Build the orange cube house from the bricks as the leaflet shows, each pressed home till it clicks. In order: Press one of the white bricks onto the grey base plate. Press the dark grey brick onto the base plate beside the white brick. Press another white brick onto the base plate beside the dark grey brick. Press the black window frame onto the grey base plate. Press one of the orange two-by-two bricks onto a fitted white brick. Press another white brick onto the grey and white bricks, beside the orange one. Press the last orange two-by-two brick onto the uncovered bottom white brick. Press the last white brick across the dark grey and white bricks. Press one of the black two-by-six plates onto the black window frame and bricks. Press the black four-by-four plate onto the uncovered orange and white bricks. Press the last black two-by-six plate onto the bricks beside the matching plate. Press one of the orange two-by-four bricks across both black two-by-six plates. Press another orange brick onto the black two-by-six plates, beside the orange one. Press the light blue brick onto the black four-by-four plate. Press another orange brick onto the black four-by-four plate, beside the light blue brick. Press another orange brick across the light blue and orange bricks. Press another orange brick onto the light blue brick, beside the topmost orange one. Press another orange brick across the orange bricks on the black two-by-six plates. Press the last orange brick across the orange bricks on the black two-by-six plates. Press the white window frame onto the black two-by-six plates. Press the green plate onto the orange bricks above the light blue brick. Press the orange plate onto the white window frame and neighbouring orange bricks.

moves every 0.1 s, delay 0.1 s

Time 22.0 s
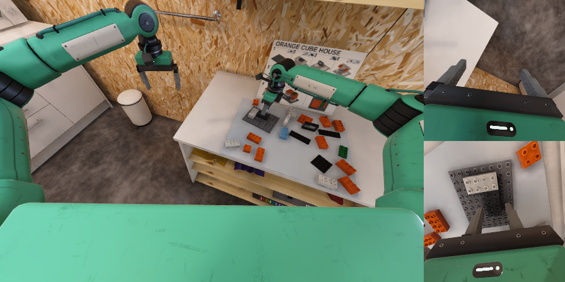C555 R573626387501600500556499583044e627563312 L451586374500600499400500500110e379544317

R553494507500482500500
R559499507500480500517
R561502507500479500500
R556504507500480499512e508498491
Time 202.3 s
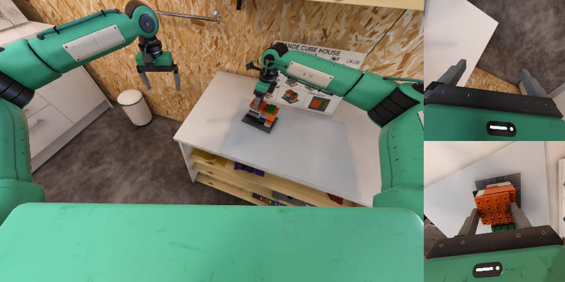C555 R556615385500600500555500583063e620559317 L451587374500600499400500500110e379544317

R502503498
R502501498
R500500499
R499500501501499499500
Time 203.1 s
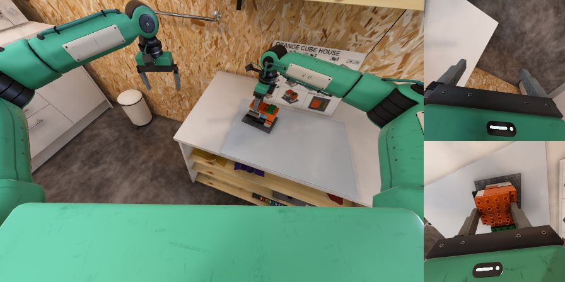C555 R556616385501600500555499584063e620560317 L451587374500600499400500500110e379544317

R501500498
R502501499
R501502500
R500503499500500500500
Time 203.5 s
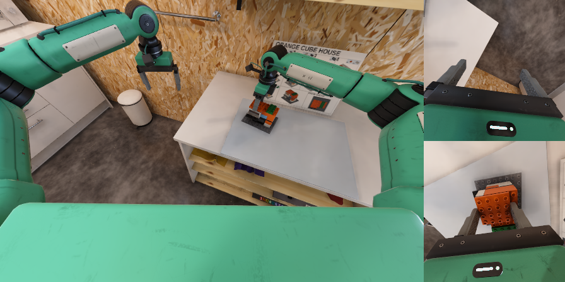C555 R556616384501600500555499584063e621560317 L451587374500600499400500500110e379544317

R500505499
R500507499
hold
hold
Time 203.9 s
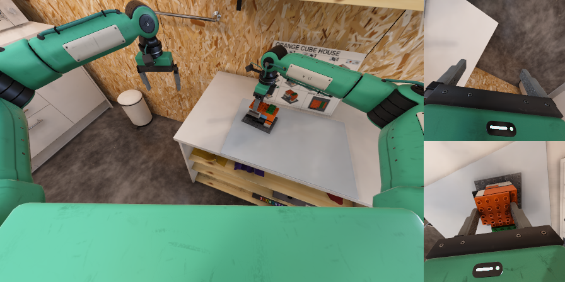C555 R556617385501600500555499583063e621560318 L451587374500600499400500500110e379544318

R500504499
R500500499500500500513
hold
R500499499
hold
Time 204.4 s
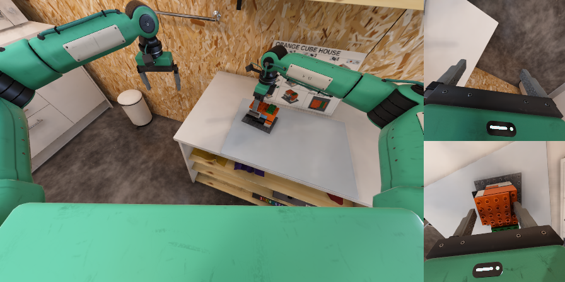C555 R556617384501600500555499583076e621560317 L451587374500600499400500500110e379544317

R500497499
R500491499
R500485499
R500489499
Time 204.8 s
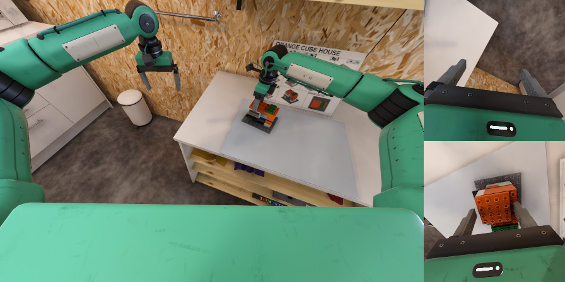C555 R556614384501600500555499583076e621559317 L451587374500600499400500500110e379544317

R500495499
hold
R500499499500500500460
R500499499500500500460
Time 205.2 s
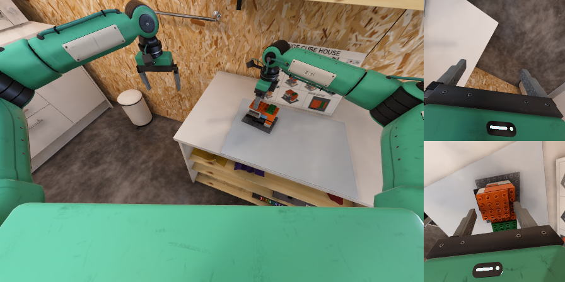C555 R557613384501600500555499583074e621558317 L451587374500600499400500500110e379544317

R500499498500500500460
R500499499500500500460
R500500499500500500476
hold
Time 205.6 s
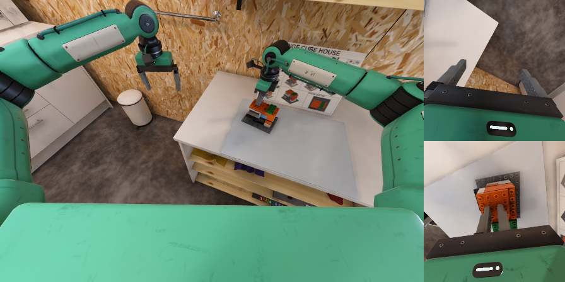C555 R557613384501600500555499583000e621558317 L451587374500600499400500500110e379544317

R500502499
R500507499
R500512499
R501513498
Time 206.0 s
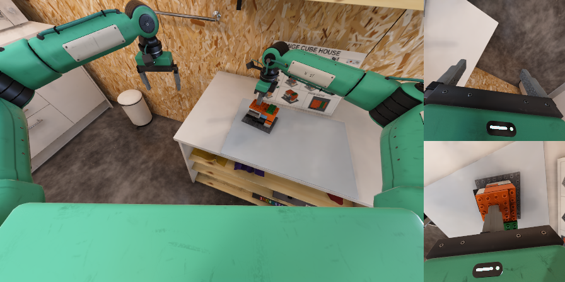C555 R557614384501600500555499583000e621559317 L451587374500600499400500500110e379544317

R501518498
R501523498
R501524498
R501522498
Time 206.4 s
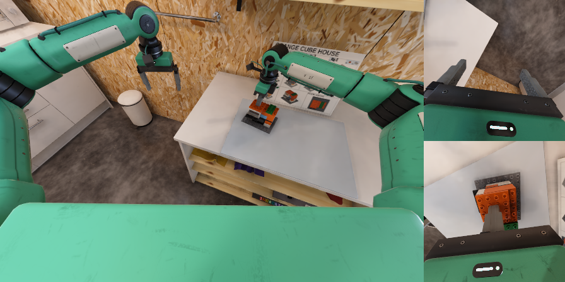C555 R557616386501600502555498583000e621560318 L451587375500600500400500500110e379544319

hold
hold
R501511498500500500500
R500501499501500500500
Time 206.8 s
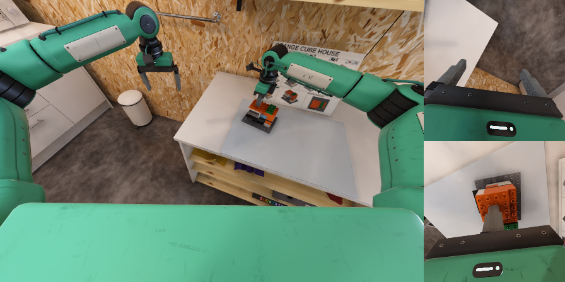C555 R557615385501600501555499583000e621560318 L451587375500600499400500500110e379544318

R500495499
R500489497
R500476485
R501465471501500500540
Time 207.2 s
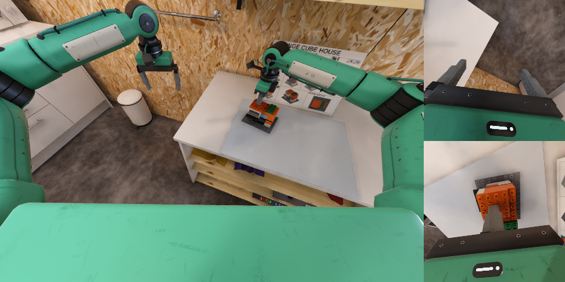C555 R557610382501600502555498583000e623558315 L451587374500600499400500500110e379544317

R502461461500500500540
R503462457500500500540e518482485 Le503501502
R502471463500500500540
R501482473499500500540
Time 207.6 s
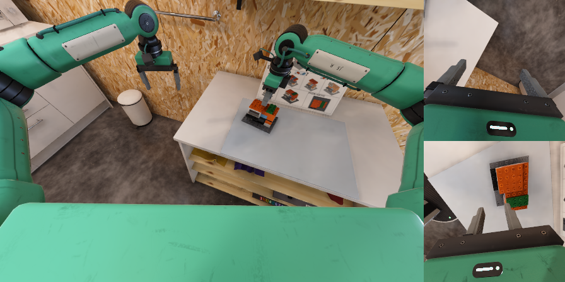C555 R557594366501600503555497583060e631550309 L451586374500600499400500500110e379544317

R500491486499500500540
R500497495499500500530
hold
hold
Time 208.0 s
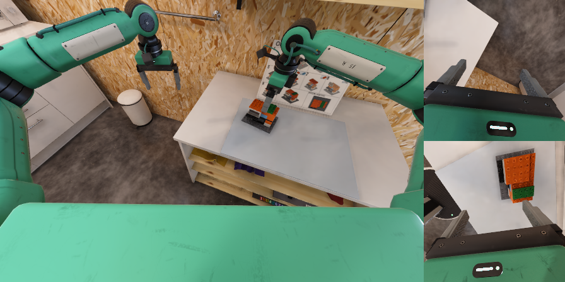C555 R557592362501600502555498583110e632549307 L451586374500600499400500500110e379544317

hold
hold
hold
hold
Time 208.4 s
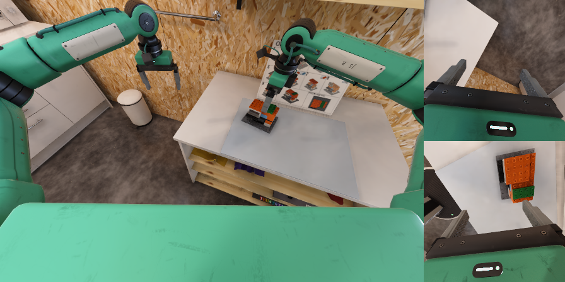C555 R557592362501600502555498583110e632549308 L451586374500600499400500500110e379544317

hold
hold
hold
hold
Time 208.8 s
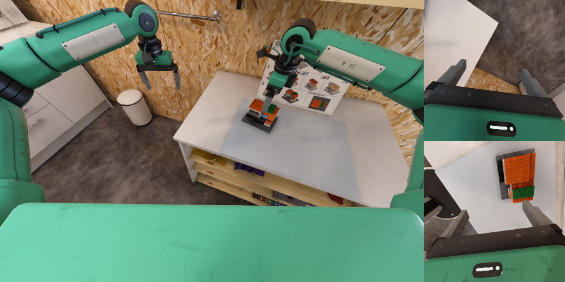C555 R557592362501600502555498583110e632549307 L451586374500600499400500500110e379544317

done
